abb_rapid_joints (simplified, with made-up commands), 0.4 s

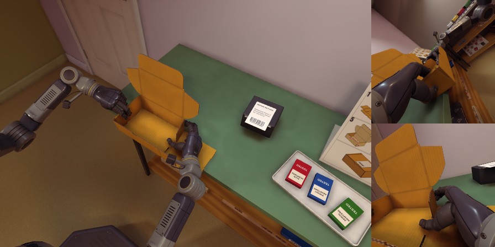R joints 43 30 -48 83 81 -39 -1, 614 -109 839, 27 85 -45, 93 -10 35, 71, tips 26 7 125, 24 95 125, 7 93 125, -9 40 65, -20 40 59. L joints 38 52 -46 75 96 -80 -71, 551 106 862, 22 -44 -87, -3 89 -46, 4, tips 15 -40 122, 23 -59 124, 5 -60 125, -10 -43 56, -22 -42 51. Torso joints 440. Base. Camera 224 -458 1598, 47 37 -80, 59 -81 -3
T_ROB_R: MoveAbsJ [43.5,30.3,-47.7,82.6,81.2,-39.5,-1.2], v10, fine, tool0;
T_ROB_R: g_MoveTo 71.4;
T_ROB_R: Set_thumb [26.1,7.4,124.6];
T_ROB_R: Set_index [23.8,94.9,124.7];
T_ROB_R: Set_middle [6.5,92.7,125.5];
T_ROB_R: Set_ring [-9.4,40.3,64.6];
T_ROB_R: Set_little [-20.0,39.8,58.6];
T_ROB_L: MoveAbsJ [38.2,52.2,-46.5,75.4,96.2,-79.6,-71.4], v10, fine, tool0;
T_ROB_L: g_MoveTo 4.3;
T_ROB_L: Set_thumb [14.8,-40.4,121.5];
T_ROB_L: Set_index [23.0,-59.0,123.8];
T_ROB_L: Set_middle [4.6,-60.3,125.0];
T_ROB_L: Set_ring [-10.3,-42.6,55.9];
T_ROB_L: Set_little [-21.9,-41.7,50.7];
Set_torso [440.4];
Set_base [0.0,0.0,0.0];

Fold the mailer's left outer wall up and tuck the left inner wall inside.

T_ROB_R: MoveAbsJ [42.3,29.3,-47.8,80.4,83.3,-39.0,-4.4], v40, fine, tool0;
T_ROB_R: g_MoveTo 76.3;
T_ROB_R: Set_thumb [14.8,0.9,124.3];
T_ROB_R: Set_index [24.1,91.8,125.2];
T_ROB_R: Set_middle [6.6,92.5,125.5];
T_ROB_R: Set_ring [-9.8,40.5,63.9];
T_ROB_R: Set_little [-21.1,39.6,58.8];
T_ROB_L: MoveAbsJ [36.7,57.8,-52.0,77.0,89.7,-79.2,-65.7], v60, fine, tool0;
T_ROB_L: g_MoveTo 0.1;
T_ROB_L: Set_thumb [19.6,-70.3,104.6];
T_ROB_L: Set_index [21.5,-48.1,119.7];
T_ROB_L: Set_middle [5.2,-43.5,115.9];
T_ROB_L: Set_ring [-10.4,-42.7,55.6];
T_ROB_L: Set_little [-21.0,-42.0,51.4];
Set_base [0.0,-0.1,0.0];
